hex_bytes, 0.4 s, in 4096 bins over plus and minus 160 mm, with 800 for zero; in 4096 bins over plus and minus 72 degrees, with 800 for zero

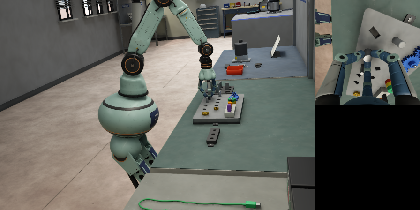R 221 536 1868, -1 100 0, 88 1 -48, 16, tips 0 -16 146, 15 9 146, -13 7 146. Base. Camera 572, -3 29 96, 99 11 0

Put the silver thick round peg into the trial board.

7FE8007FA800800800CA980070984991489A86D6EA8A886B800800800
